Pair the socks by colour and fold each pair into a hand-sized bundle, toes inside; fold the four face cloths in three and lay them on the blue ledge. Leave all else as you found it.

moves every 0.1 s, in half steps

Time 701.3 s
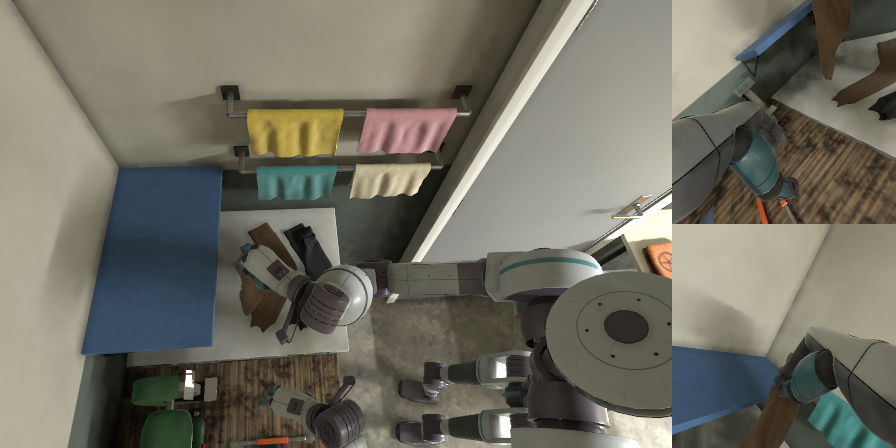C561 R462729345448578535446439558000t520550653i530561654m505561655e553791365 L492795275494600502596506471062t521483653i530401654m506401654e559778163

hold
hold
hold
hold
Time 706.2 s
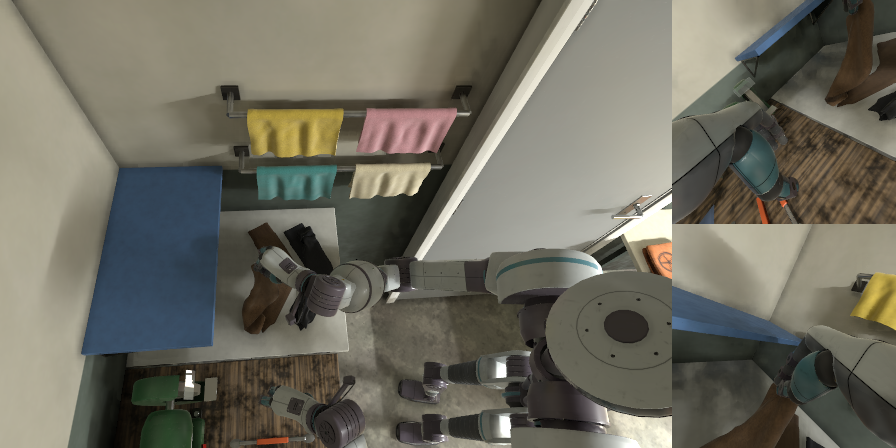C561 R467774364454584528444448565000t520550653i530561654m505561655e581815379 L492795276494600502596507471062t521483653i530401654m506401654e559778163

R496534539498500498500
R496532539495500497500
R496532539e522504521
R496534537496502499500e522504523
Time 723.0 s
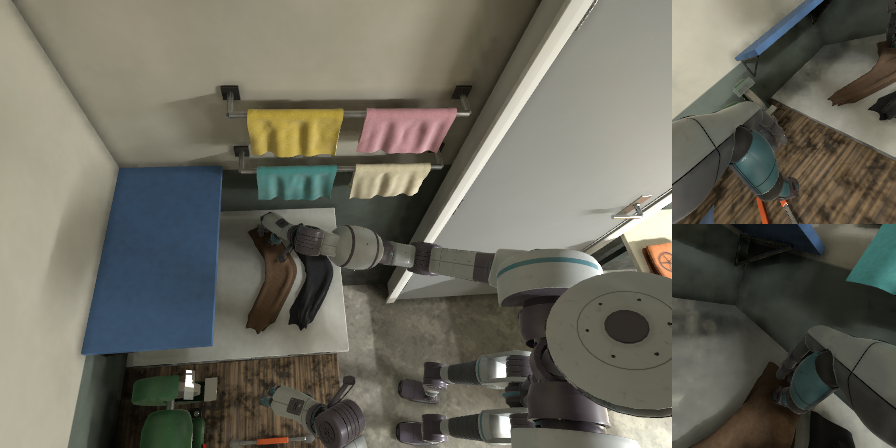C561 R464824415470595510441473576024t521535654i531579656m506581655e604819396 L492795276494600502596506471062t521483653i530401654m506401654e559778163

R496502503497502494500t500492499i499508498
R497502505499502494500t500494499i499503499
R497502505499500494500
R497502505497500496500
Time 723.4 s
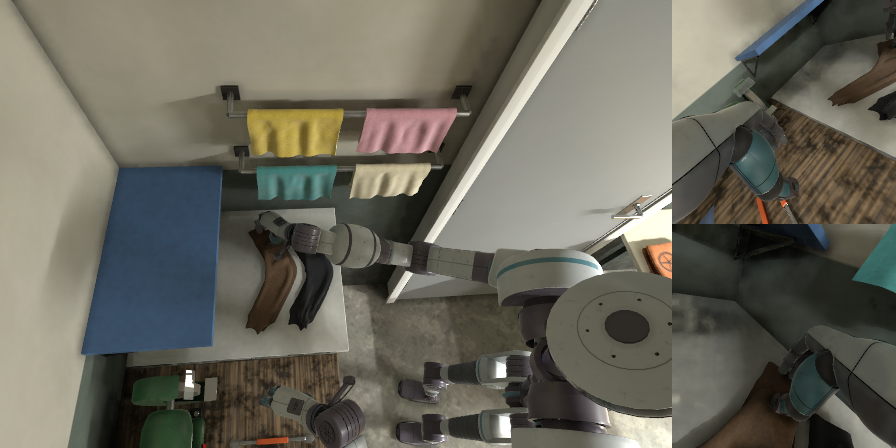C561 R463824416474596509441476577038t521528653i530586655m506587655e602818396 L492795275494600502596506471062t521483653i530401654m506401654e559778163

R497502505497502496500
R496502503499502494500
R496502501499500496500
R498502500t500500501
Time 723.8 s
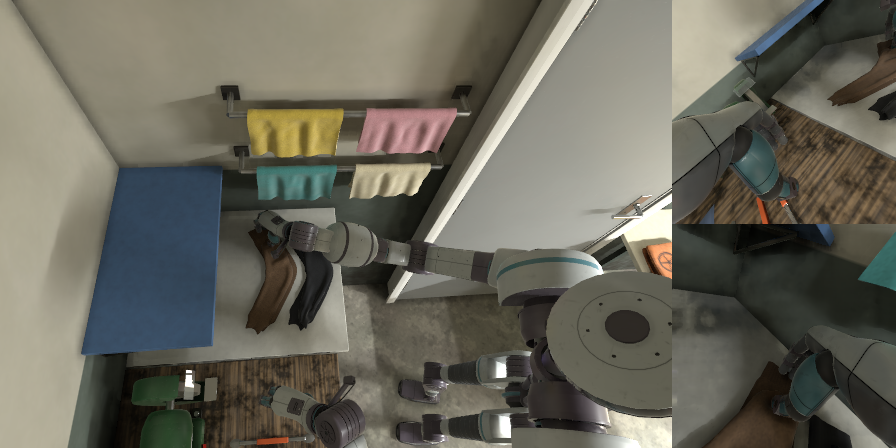C561 R463825416477597508441479578040t521527653i530586655m506587655e600817396 L492795275494600502596506471062t521483653i530401654m506401654e559777163

Rt500501501
hold
R500500500t500499500i500503500m500502500
R498488500t500494500i500506500m500506500
R498474500500498498500t500491500i500508500m500508500
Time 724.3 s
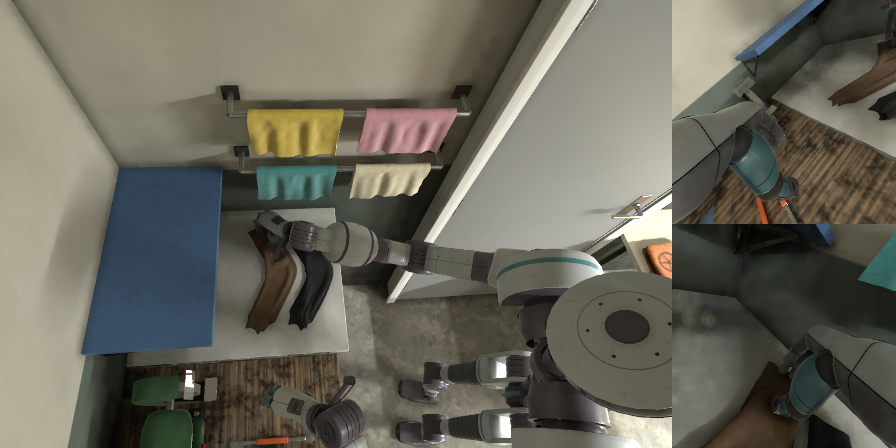C561 R463824416477597508441480578043t521526653i530589655m506590655e599817396 L492795275494600502596506471062t521483653i530401654m506401654e559778163

R498458500499496496500t500492500i500506500
R500450498497494494500t500497500e479478518
R498458488497492494500t500501500
R498468478499490494500
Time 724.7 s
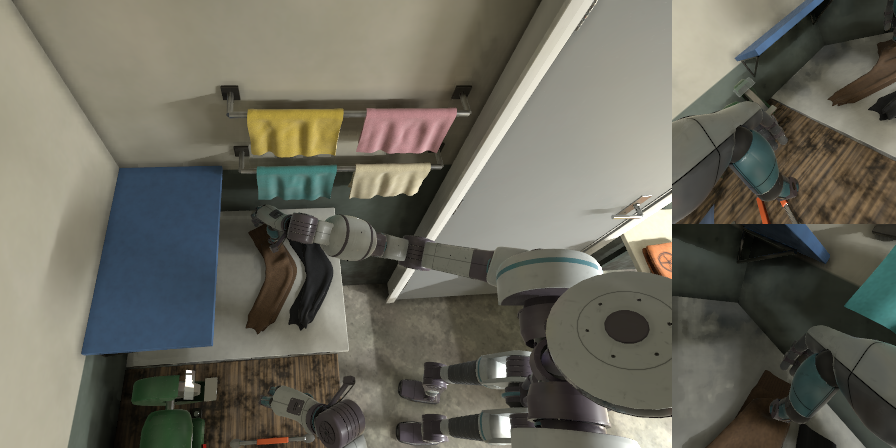C561 R462815415480598506437482576055t521519653i530595655m506595655e596813399 L492795276494600502596506471062t521483653i530401654m506401654e559778163

R499478458499488494500
R500480441499486494500
R501484423501486494500
R502484415501486494500
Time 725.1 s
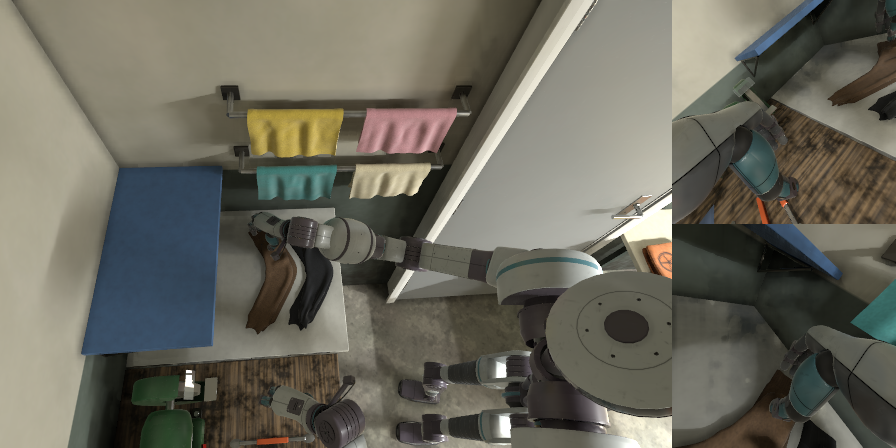C561 R463811404483598504429485569054t521521653i530595655m506595655e593813397 L492795276494600502596506471062t521483653i530401654m506401654e559778163

R503490408499486494500e480502477
R503492406499486494500e480502475
R501496409499486494500e479502471
R502496413499486494500e479502471
